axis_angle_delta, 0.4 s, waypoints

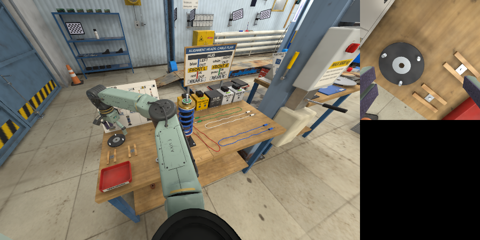R 604 529 105, 1 -1 -100, -16 -99 1, 120. Base. Head 17 41. Camera 237 25 623, 72 22 -66, 30 -96 0

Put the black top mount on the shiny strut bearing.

position: -0.4 4.5 -4.1; rotation: 0.86 0.52 0.01 1.0
base: 0.0 0.0 0.0
head: -0.2 0.0
